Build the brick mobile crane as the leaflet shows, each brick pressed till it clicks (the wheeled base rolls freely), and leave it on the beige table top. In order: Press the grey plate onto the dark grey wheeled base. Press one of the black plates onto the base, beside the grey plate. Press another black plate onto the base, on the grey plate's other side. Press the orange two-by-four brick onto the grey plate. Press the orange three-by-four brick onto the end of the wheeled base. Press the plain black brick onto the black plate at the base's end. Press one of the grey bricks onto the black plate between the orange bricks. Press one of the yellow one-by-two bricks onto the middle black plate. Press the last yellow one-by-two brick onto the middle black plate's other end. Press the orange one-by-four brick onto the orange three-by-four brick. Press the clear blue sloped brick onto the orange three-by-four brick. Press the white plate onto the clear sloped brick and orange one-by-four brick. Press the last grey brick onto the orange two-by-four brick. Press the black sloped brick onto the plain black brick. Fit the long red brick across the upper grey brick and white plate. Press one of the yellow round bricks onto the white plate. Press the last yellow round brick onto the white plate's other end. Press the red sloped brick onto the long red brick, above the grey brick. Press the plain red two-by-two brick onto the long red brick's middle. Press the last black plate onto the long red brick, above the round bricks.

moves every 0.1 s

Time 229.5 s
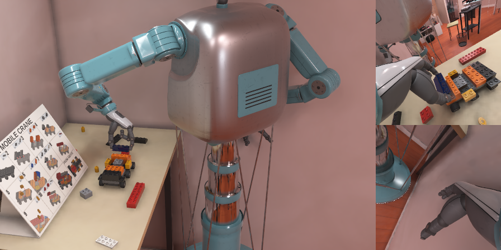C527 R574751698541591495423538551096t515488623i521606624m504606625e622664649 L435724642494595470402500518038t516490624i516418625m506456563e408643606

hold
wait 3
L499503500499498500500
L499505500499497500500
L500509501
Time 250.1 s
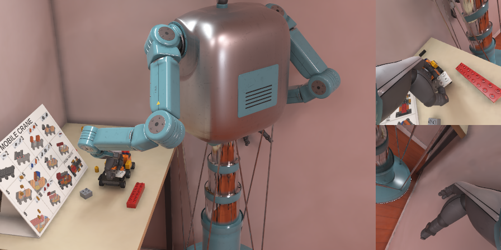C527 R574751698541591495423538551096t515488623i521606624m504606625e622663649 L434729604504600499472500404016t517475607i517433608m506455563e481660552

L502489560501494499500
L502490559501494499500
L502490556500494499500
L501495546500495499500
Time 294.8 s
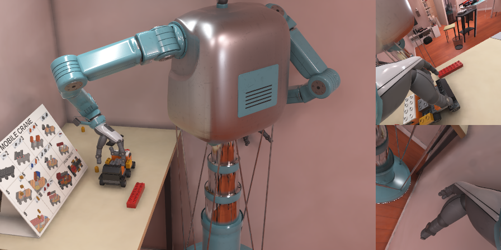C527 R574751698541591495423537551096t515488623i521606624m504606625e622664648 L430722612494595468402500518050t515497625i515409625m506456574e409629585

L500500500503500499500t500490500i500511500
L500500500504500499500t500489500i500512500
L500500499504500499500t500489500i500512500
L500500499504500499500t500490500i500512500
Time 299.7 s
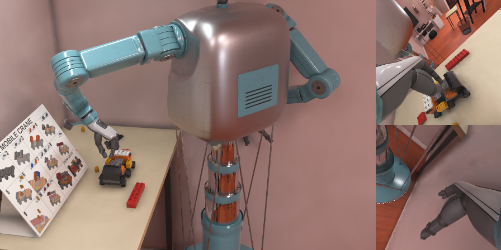C527 R574751698541591495423537551096t515488623i521606624m504606625e622664648 L426719617500600501401500517000t515463624i516443626m506456574e412622575

Le501505498
Le502503498
Le503506497
hold
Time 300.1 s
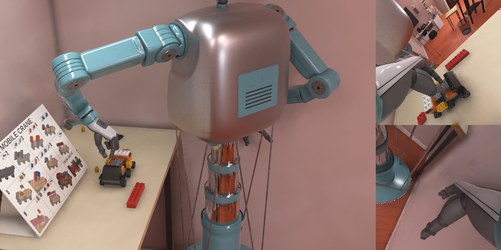C527 R574751698541591495423538551096t515488623i521606624m504606625e622664648 L426719617500600501401500517000t515463624i516443626m506456574e413624574

Le503505496
hold
hold
Le503506497
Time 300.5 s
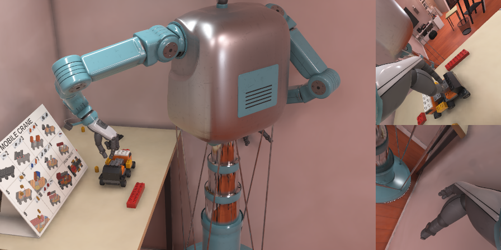C527 R574751698541591495423537551096t515488623i521606624m504606625e622664648 L426719617500600501401500517000t515463624i516443626m506456574e414625573

hold
L501501499e505509494
Le506510493
Le507512493
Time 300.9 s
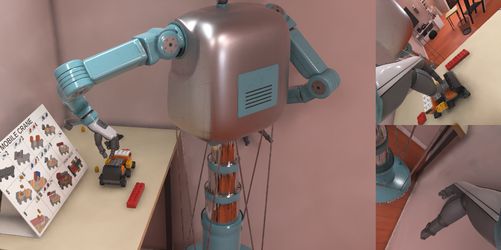C527 R574751698541591495423537551096t515488623i521606624m504606625e622664648 L426719617500600501401500517000t515463624i516443626m506456574e416628571

Le508514493
Le511518491
Le515524490
L500500500e518528490
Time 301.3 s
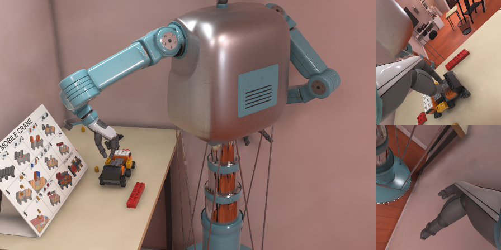C527 R574751698541591495423538551096t515488623i521606624m504606625e622663648 L426719617500600501401500517000t515463624i516443626m506456574e421636567

Le518527492
hold
hold
hold
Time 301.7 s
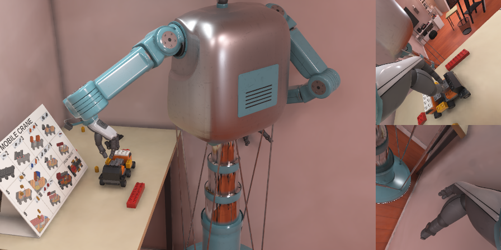C527 R574751698541591495423537551096t515488623i521606624m504606625e622663648 L426719617500600501401500517000t515463624i516443626m506456574e426642565

L502491497t500506500i500494500
L507482493499501500500t500512500i499489500e501487490
L520485482t500516500i499484500e513491480
L531496473t500516500i499485500e529503471
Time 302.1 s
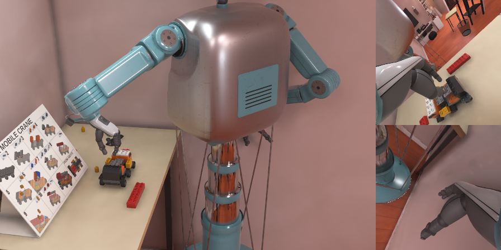C527 R574751698541591495423538551096t515488623i521606624m504606625e622664648 L428714615499600500402499517009t515470624i516436626m506456574e427639561

L535512467e535507470
L534526468
L529535473
L524537479
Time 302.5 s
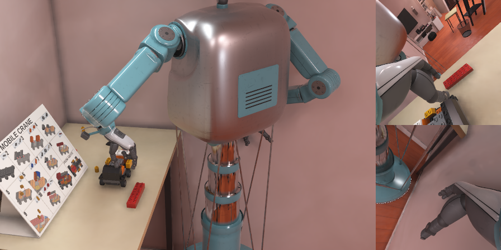C527 R574751698541591495423537551096t515488623i521606624m504606625e622664648 L444723602500600500402500517028t515483624i515424626m506456574e441642552

L517532485
L510524491
L504514496
hold
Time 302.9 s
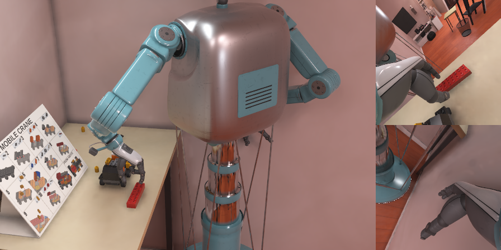C527 R574751698541591495423537551096t515488623i521606624m504606625e622664648 L449733598500600500402500517028t515483624i515424626m506456574e445646552

hold
hold
hold
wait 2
L502506493
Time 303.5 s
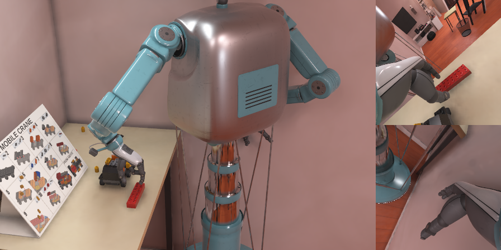C527 R574751698541591495423537551096t515488623i521606624m504606625e622664648 L449733597500600500402500518028t515483624i515424626m506456574e445646552

L505513486
L506517484
L505517487
L503517493
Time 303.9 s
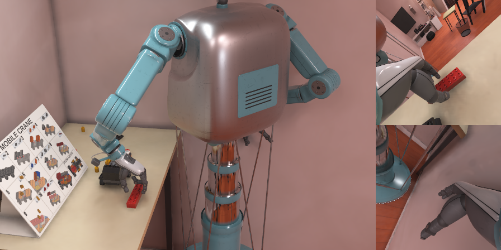C527 R574751698541591495423537551096t515488623i521606624m504606625e622664648 L452740592500600500402500517028t515483624i515424626m506456574e448647550

L501515498
L500509500
hold
hold
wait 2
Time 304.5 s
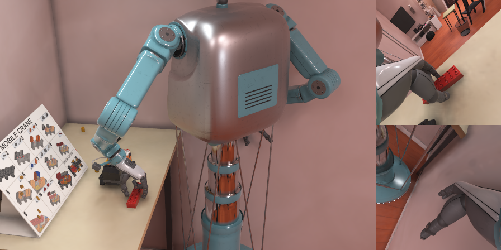C527 R574751698541591495423537551096t515488623i521606624m504606625e622664648 L452744592500600500402500517028t515483624i515424626m506456574e448649552

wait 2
Lt500495500i500506500
hold
Lt500495500i500506500
Lt500496500i500506500
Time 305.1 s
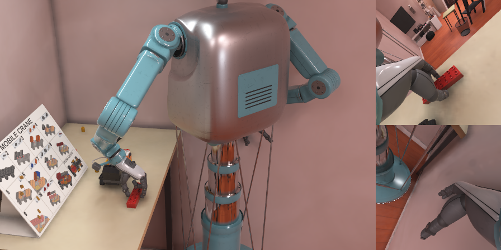C527 R574751698541591495423537551096t515488623i521606624m504606625e622664648 L452744592500600500402500517021t515479624i515430626m506456574e448649552

Lt500496500i500506500
Li500506500
Lt500501500i500502499
Lt501491498i502511497m500500499
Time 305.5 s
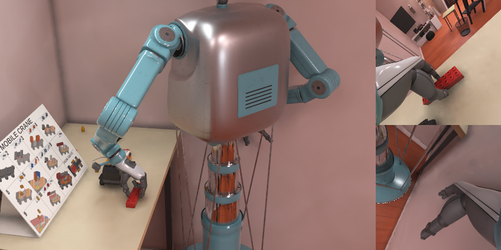C527 R574751698541591495423537551096t515488623i521606624m504606625e622664648 L452743592500600500402500517018t515477624i515433626m506456574e448649552

Lt501480495i503520493m500500497
Lt502472491i504526490
Lm500500497
Lt503473491m500500497
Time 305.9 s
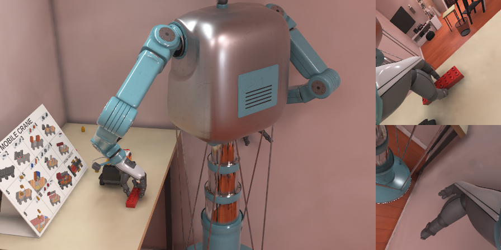C527 R574751698541591495423537551096t515488623i521606624m504606625e622664648 L452744592500600500402500517015t515475624i515435625m507456571e448649552

Li505526490m500500497
Lm500500497
L500495501
L499486503t503474492m500500497
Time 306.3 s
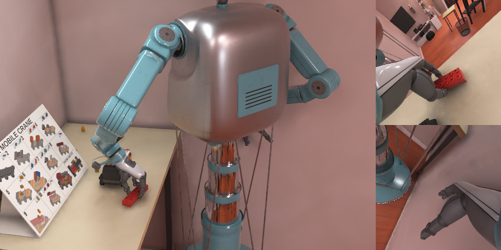C527 R574751698541591495423537551096t515488623i521606624m504606625e622664648 L452743592500600500402500517014t514474624i522435626m507456568e448649551

L495475509
L490466518t507475492i497527489m500500497
L486462526
L483461533t508474492m500499498e482496510
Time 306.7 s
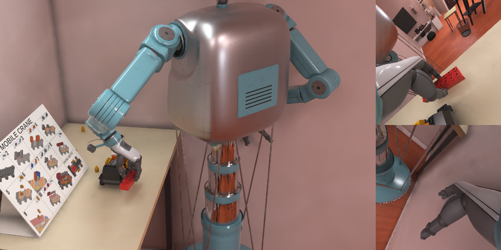C527 R574751698541591495423537551096t515488623i521606624m504606625e622664648 L448730598500600500402500518014t515475624i518435626m507456565e443643551

L480465539i502526490m500499498e478502517
L478473543
L476483545
L476493545
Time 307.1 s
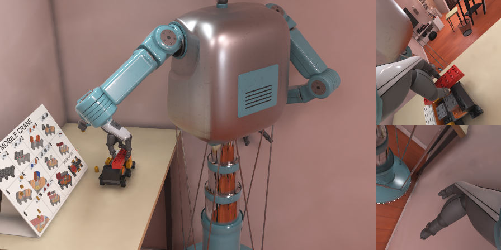C527 R574751698541591495423538551096t515488623i521606624m504606625e622664648 L437718617500600499402500518015t518475624i517435626m507455563e432646560

L480502538
L487509526
L494509514
L498505506
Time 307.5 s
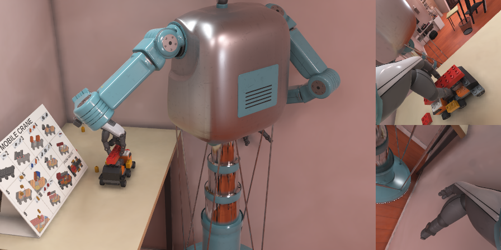C527 R574751698541591495423537551096t515488623i521606624m504606625e622664648 L432721626500600499402500517015t518475624i517435626m507455563e428654571

hold
hold
hold
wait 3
L500503500503500500500
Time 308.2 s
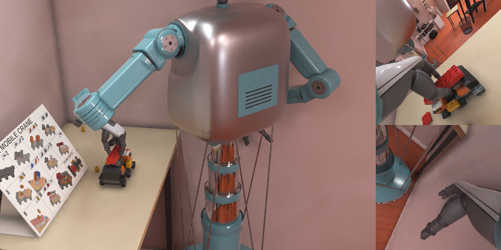C527 R574751698541591495423537551096t515488623i521606624m504606625e622664648 L432721627500600500402500517015t518475624i517435626m507455563e428654571

L501505499505501499500
L501504499
L500503500
hold
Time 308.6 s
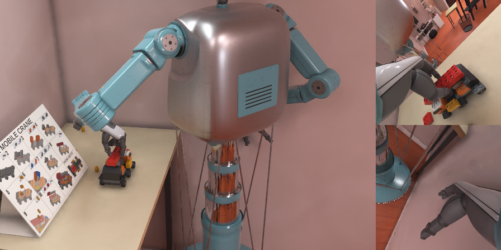C527 R574751698541591495423537551096t515488623i521606624m504606625e622664648 L432723627501600504402500518015t518475624i517435626m507455563e429654570

hold
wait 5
Lt501474491
L501500500
hold
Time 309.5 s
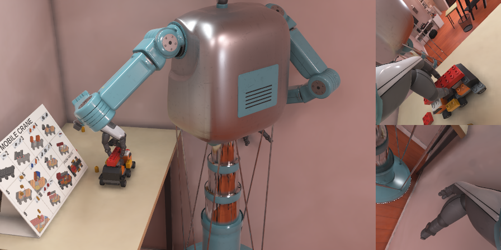C527 R574751698541591495423537551096t515488623i521606624m504606625e622664648 L432723627501600504402500518015t518475624i517435626m507455563e429654570

L500501500501500500500
L500501500
L500501500
L501501501
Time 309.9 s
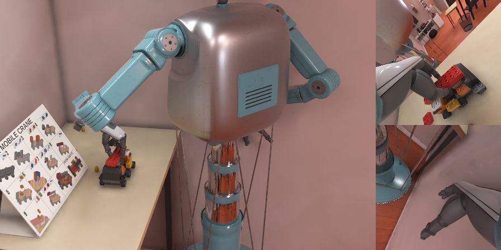C527 R574751698541591495423537551096t515488623i521606624m504606625e622664648 L432723627500600505402500518015t518475624i517435626m507455563e429654570

L500502501
L499504500
L498507500
L498505500
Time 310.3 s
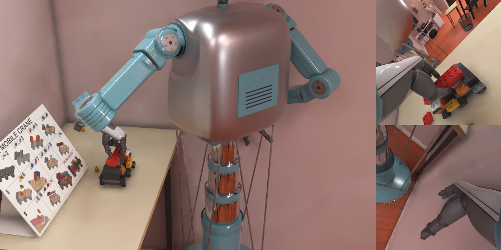C527 R575751698541591495423537551096t515488623i521606624m504606625e622664648 L432724627501600505402500518014t518474624i517434626m507455563e430655570

L499502499
hold
hold
hold
hold
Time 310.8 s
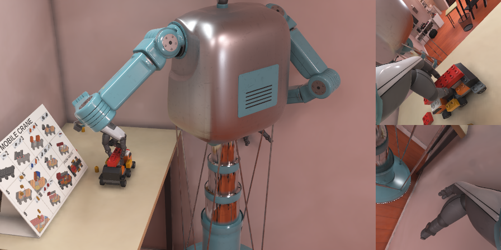C527 R575751698541591495423537551096t515488623i521606624m504606625e622664648 L432724627501600505402500518015t518474624i517434626m507455563e429654570

hold
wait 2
L499501500t501487497i501514496
L500500501t500499500i500501500
Lt500501500i500499500
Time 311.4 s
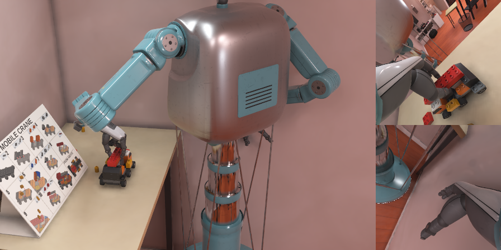C527 R574751698541591495423537551096t515488623i521606624m504606625e622664648 L432724627501600505402500518016t518476624i517433626m507455563e429654570

L500500501t500501500i500499500
L500498500t500502500i500499500
L500494500t500503500i500498500
L500486500t499506500i500493500m500501504
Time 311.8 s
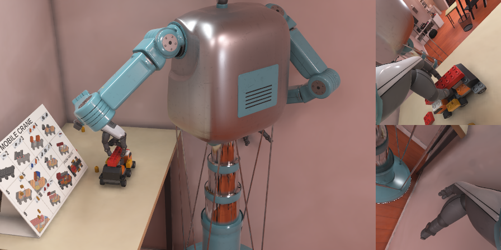C527 R574751698541591495423537551096t515488623i521606624m504606625e622664648 L432722627500600505402499518020t518478624i517431626m507455563e429654570

L500481500t498504500i499493499m500502507e498492495
L500486500i499496499m500501509
Lt498500500i498499499
Li499500500m500499505
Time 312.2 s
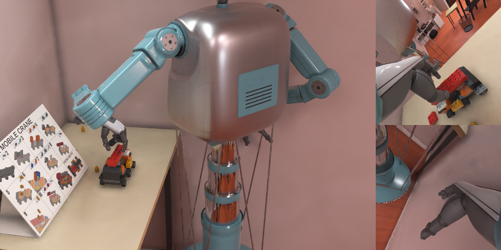C527 R574751698541591495423537551096t515488623i521606624m504606625e622664648 L432717627500600505402499518025t516481624i516425625m507457572e428652569

hold
hold
Lt500495500i500505500
Lt500489500i500510500
L499500499499500500500t500489500i500512500
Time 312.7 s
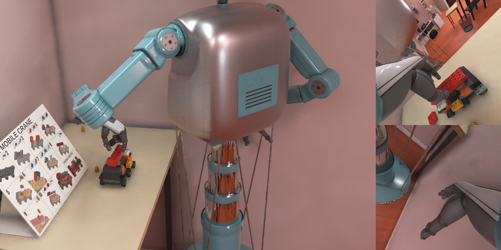C527 R574751698541591495423537551096t515488623i521606624m504606625e622664648 L432717627500600505402500518019t516477624i515429625m507456574e428652569

L499500499498499500500t499490500i500512500
Lt499490500
L500500500499500500500t500494499i501507498m500500499
L500500500499500500500t500501500i500502500m499500500
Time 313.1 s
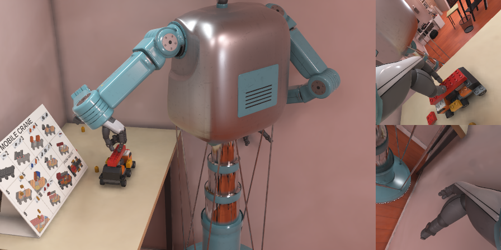C527 R574751698541591495423537551096t515488623i521606624m504606625e622664648 L432717627500600503402500518001t515465624i516441625m507456574e428652569

L500500499498500500500t500498500i500502500
Lt501492498i501507498m500500499
L499501500499499501500t500499500i500501500m500500501
L499503500t500498499i500502499
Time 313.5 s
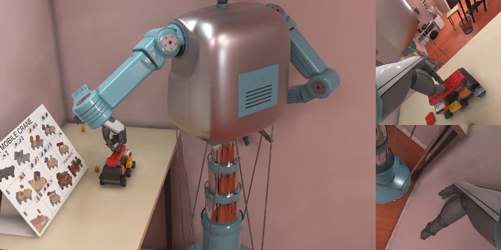C527 R574751698541591495423537551096t515488623i521606624m504606625e622664648 L432717627500600501401500517000t516461623i517447624m506456573e428652570

L500505500t501491497i502509497m500500498
L499509500t500499500i500501500m500501500
L497512501t501493498i501506498m500500498
L497516500t501491497i501509496m500500497
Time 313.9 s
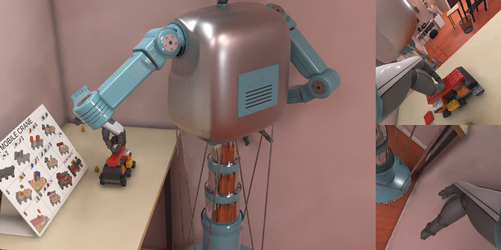C527 R575751698541591495423537551096t515488623i521606624m504606625e622663648 L431719627500600501401499517000t515459622i517449623m506457573e428653571

L498518500i501507497m500500497
L500518498i502509497m500500497
L501516497499500499500t502492498i502511496m500500497
L503509496t502491497i502513495m500500497
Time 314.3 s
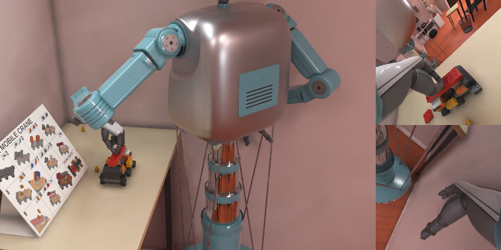C527 R575751698541591495423537551096t515488623i521606624m504606625e622664648 L430720627499600501401499517000t515455620i517447624m506456569e428654571

L505499497t501495499i501510495m500500497
L505493498t502496499i501508496m500500497
L502487501t501506503i499495502m500500502
L494485509i499495502
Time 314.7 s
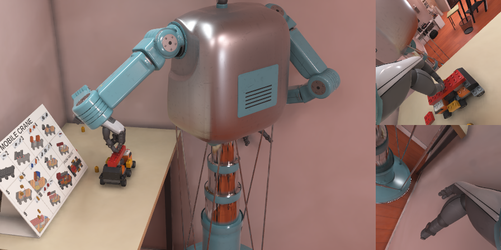C527 R574751698541591495423538551096t515488623i521606624m504606625e622664648 L432717627500600500401500517000t515459623i517448624m506456566e427652570

L489487517
L491492514m500500502
L496497506m500500502
Lm500500502
